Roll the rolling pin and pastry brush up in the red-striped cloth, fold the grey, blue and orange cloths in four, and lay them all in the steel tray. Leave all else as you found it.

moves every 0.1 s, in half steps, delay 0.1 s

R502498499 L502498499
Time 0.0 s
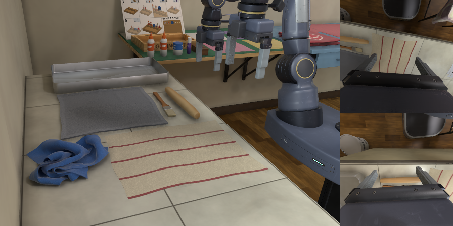C526 R538588527500600500545500411110e610507550 L550564442500600500545500411110e627511424

B505499497
B518498491
B534496483
B546495478
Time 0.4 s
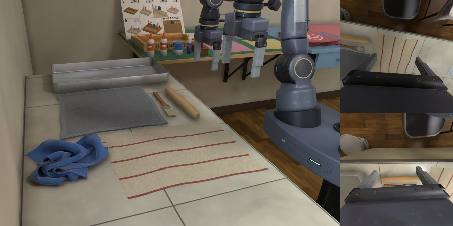C526 R533588528500600500542500409110e604507549 L543563443500600500542500409110e618511423

B547495477
L502500499 B541495480
B528496486
hold
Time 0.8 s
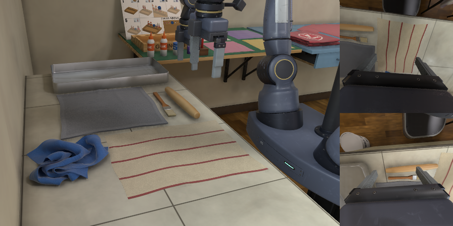C526 R517589529501600500537500407110e592507546 L522564443501600500537500407110e598511419

hold
hold
hold
hold
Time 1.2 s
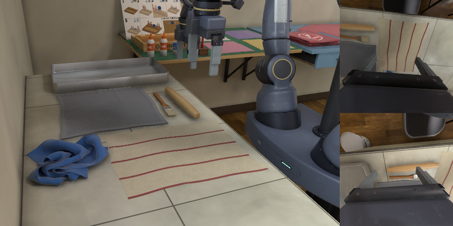C526 R519588529500600500537500407110e592507546 L524564444500600500537500407110e598511419

hold
hold
R502498499500498500460 L505498497500502500460
R497504493500486500460 L514502487500514500460
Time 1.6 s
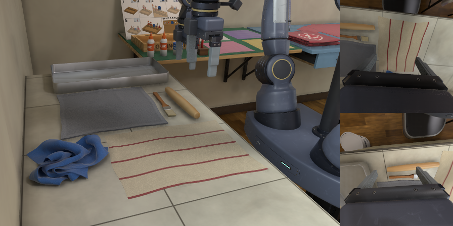C526 R518588529500600500537500407110e591507546 L523564443500600500536500407110e597511419

R492508488500474500460 L525506473500526500460
R491508485500470500500 L530506466500532500460
R489508485501470502500 L530504466500532500460
R489510485501468502460 L530506469500532500472
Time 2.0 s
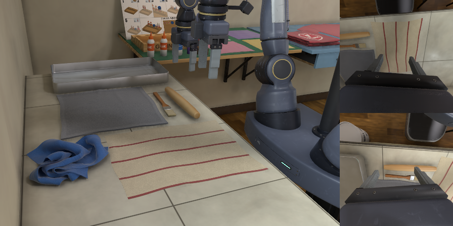C526 R516590526500600500556500417086e588507545 L529565437500600500515500401059e603509414

R489510485500468500460 L530506470500532500500
R489508485500470500461 L530506469500530500500
R489508485500470500500 L529504467500530500500
R489510485500468500500 L530504466500532500500
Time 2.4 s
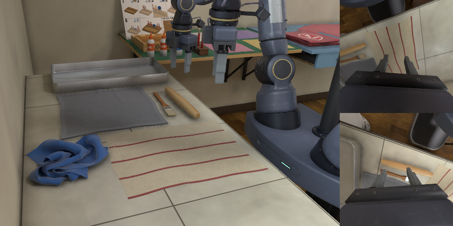C526 R513593523501600500574500432043e583508545 L534567430500600500492500400045e610508408

R489510485498468501500 L531506468500532500500
R490508487499470503500 L530506470500532500500
R490508487501470502500 L529504471500532500500
R489510485500468500500 L530504469500532500500
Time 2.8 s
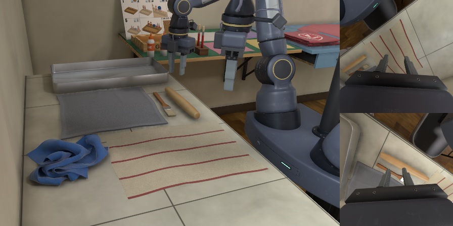C526 R510595520500600500588500452032e580508544 L541568424500600500468500405045e616507404

R489510485500468500500 L529506467500532500500
R490508487500470500500 L530506469500530500500
R489508485500470500500 L530506469500530500500
R489510485500468500500 L530506469500532500500
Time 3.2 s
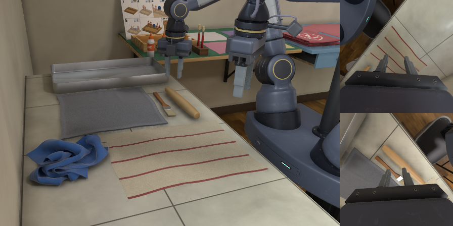C526 R507598517500600500596500474032e575509543 L547570417500600500446500416045e623507401

R490510487501468502500 L530506469500532500500
R490508487501470502500 L530504470500530500500
R489508485498470501500 L530504470500530500500
R489510485498468501500 L530506469500532500500
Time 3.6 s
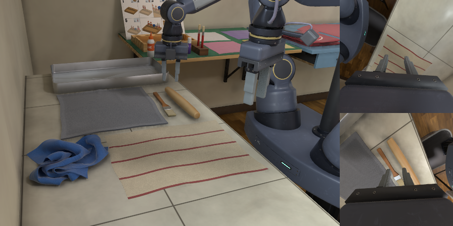C526 R505600514500600500600500497032e571510542 L553571410500600500428500431045e630507398

R490510487500468500500 L530506469498532501500
R490510487500470500500 L530506469498532501500
R490510487500470500500 L530506469500532500500
R489508485501468502500 L530506469500532500500
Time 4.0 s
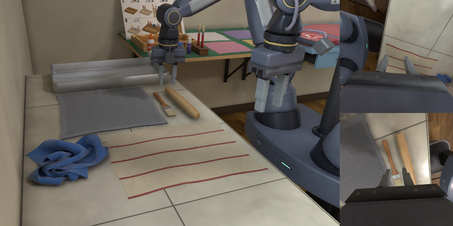C526 R502603511500600500597500524032e567511541 L559573403500600500412500453045e637507397

R490508487501470502500 L527504472500530500500
R494504492500482500500 L518502481500518500500
hold
L503500501
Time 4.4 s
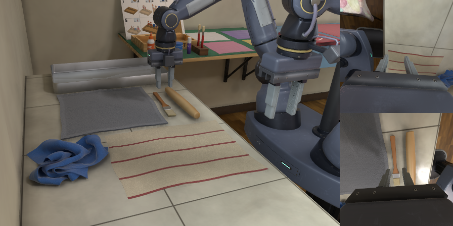C526 R500604509500600500594500535032e564512540 L562574399500600500407500463045e640507397

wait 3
R503498501 L503498501
hold
hold
R503498501
hold
hold
R499526498500500500497
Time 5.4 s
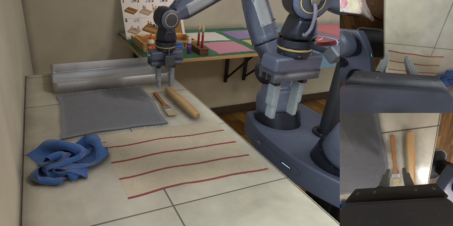C526 R500603510500600500594500534032e565512541 L562574400500600500407500463045e641507397

R498554496
R496568497
R496560497
R499534498
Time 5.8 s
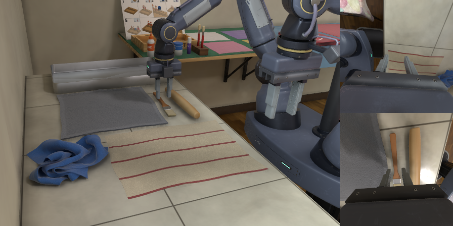C526 R499616509501600500594499534029e558515539 L562574399500600500407500463045e641507397

R502510499499500503500
hold
R502498499
L502498499
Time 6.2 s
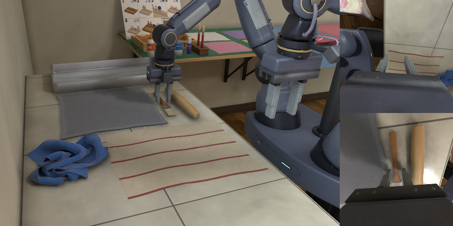C526 R499618509499600500594501534029e557515539 L562573399500600500407500463045e641507397

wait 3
R500500500
R500502500
R501504502
R503504501
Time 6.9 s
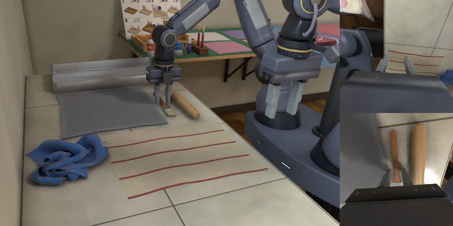C526 R499618509499600500594501534029e557516539 L562573399500600500407500463045e641507397

R503504501
R502504499
R500506500
R503506501
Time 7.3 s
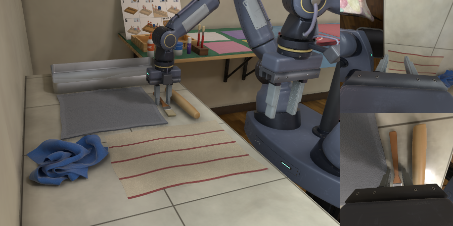C526 R499619509499600500594501534029e556516539 L562573399500600500407500463045e641507397

R503498501
hold
hold
hold
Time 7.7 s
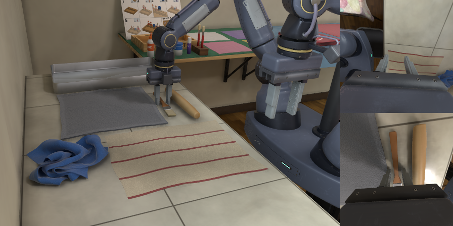C526 R499619509499600500594501534029e556516539 L562573399500600500407500463045e641507397

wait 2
R502498499501502497495
R502496499
R503498501499502498495
R503498501500500500500
R501498502500500500495
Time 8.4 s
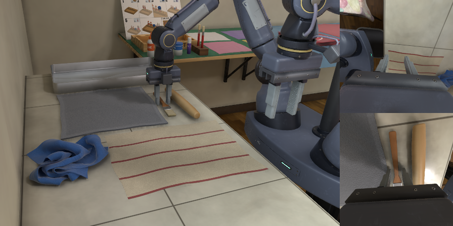C526 R499619509501600500594499533025e556516539 L562573399500600500407500463045e641507397

R500498500
R502498499500500500495
R502498499500500500504
hold
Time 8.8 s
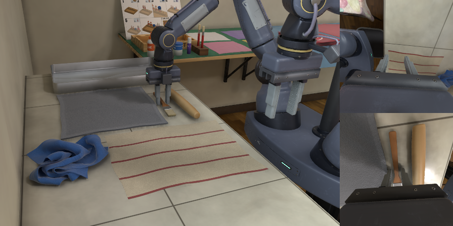C526 R499619509501600500594499533024e556516539 L562573399500600500407500463045e641507397

hold
R503464496501500502500
R505432491
R507428488501498502500
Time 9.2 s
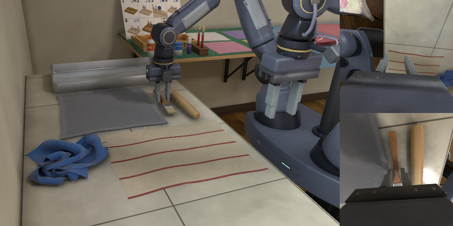C526 R499612508500600500594500533024e560514539 L562573399500600500407500463045e641507397

R510448484
R511472475
R514492465
R519500451
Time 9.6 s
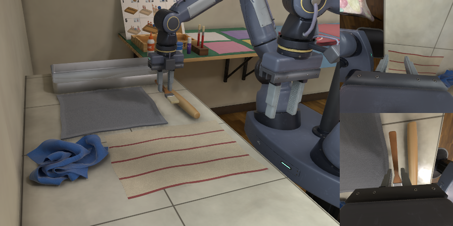C526 R502605502500600501594500534024e562513538 L562573399500600500407500463045e641507397

R523500441498498501500
R525498431
R528498423
R532500417
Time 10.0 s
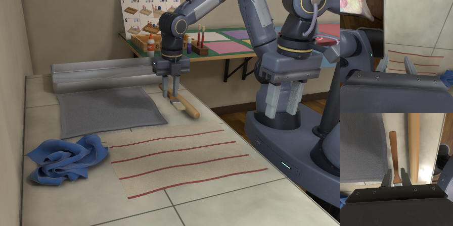C526 R507605488499600500594500535024e560513534 L562573399500600500407500463045e641507397

R534500411
R533498410500498500500
R533498410
R533500410
